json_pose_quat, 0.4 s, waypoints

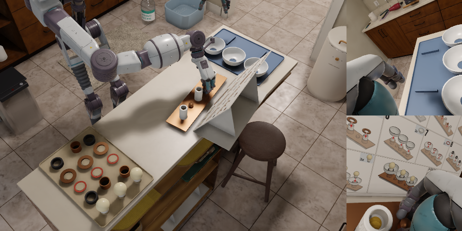R 710 291 43, -1 2 -100, 96 -27 -2, 17, tips 22 40 153, 33 75 153, 8 79 154. L 382 612 194, 0 0 -100, -70 -71 0, 119, tips 22 14 152, 34 -130 153, 9 -130 155. Camera 1557 -551 1267, -50 38 -78, 60 80 0
{"right": {"position": [0.710, 0.291, 0.043], "rotation": [0.012, -0.796, -0.605, -0.001], "gripper": 0.017, "thumb": [0.022, 0.040, 0.153], "index": [0.033, 0.075, 0.153], "middle": [0.008, 0.079, 0.154]}, "left": {"position": [0.382, 0.612, 0.194], "rotation": [0.000, 0.925, -0.380, 0.003], "gripper": 0.119, "thumb": [0.022, 0.014, 0.152], "index": [0.034, -0.130, 0.153], "middle": [0.009, -0.130, 0.155]}}

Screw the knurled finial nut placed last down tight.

{"right": {"position": [0.711, 0.289, 0.043], "rotation": [0.005, -0.569, -0.822, 0.002], "gripper": 0.019, "thumb": [0.022, 0.040, 0.152], "index": [0.033, 0.076, 0.153], "middle": [0.009, 0.078, 0.153]}, "left": {"position": [0.382, 0.613, 0.194], "rotation": [-0.001, 0.924, -0.384, 0.001], "index": [0.034, -0.130, 0.154]}}
